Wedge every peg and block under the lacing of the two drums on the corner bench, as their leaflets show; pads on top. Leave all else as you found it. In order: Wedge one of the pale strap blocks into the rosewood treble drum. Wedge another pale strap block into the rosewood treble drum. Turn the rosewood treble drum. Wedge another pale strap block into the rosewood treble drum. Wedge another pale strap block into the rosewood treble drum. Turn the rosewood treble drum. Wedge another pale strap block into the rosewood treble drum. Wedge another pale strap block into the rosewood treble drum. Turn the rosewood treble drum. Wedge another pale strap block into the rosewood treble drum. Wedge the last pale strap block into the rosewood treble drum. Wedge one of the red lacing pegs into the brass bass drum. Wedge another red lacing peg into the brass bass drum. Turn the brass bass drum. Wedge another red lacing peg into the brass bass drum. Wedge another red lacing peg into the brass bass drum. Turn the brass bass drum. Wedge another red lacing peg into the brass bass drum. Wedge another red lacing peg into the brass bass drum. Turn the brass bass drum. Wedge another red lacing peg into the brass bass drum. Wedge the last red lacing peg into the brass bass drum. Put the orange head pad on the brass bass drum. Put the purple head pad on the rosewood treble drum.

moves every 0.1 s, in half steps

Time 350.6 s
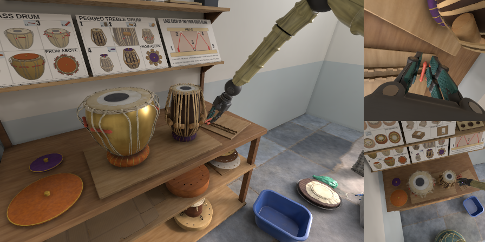C527 R548622499466590529438456565022e623475434

R491512529507492494500
hold
hold
hold
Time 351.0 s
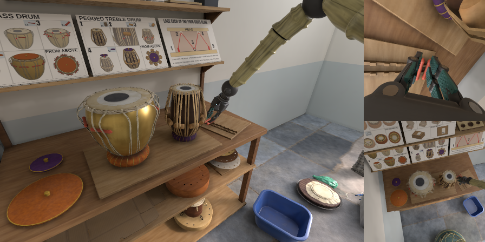C527 R547624503468590530434456561022e621478434

hold
hold
hold
R502502501
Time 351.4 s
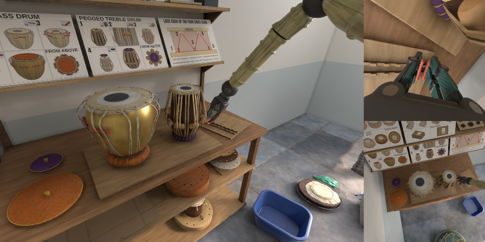C527 R547624503468590530434456561022e621478435

hold
hold
hold
hold
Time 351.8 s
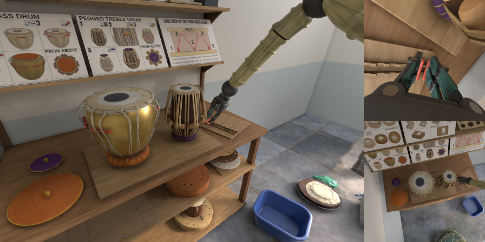C527 R547624503468590530434456561022e621478435

R494516504
R488530508
R485536512
R487532512
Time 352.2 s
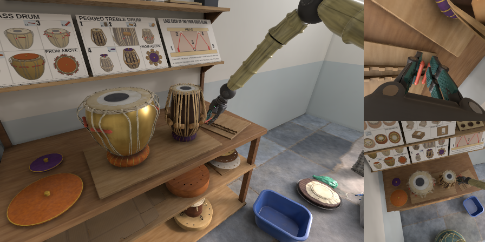C527 R545628504468590530434456561022e619483436

R489530511
R491526507
R492514504
hold
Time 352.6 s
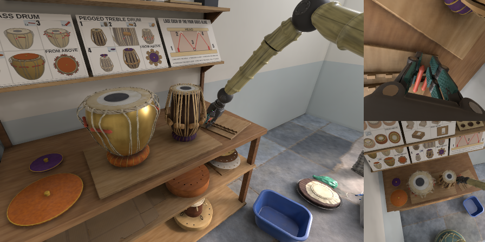C527 R543635507468590530434456561022e617489438

hold
R501496498501500498500
hold
hold
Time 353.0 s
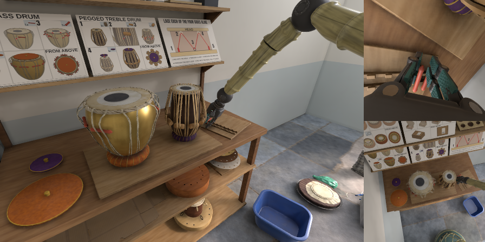C527 R543635507468590530434456561022e616489438

R501498498500500500478
R501498498
hold
hold
